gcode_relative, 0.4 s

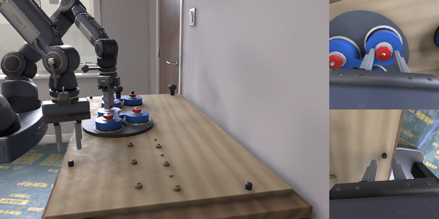R 330 -363 73, 0 0 -100, -97 -22 0, 35. L 431 20 82, 0 0 -100, 30 96 0, 44. Base. Camera 448 -1061 358, 18 95 -27, 98 -19 0

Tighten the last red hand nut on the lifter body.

T1 G91 G1 X0.1 Y0.3 Z0.1
T2 G91 G1 X-1.3 Y-0.4 Z0.5 A-0.2 B-0.4 C23.5 S43.5
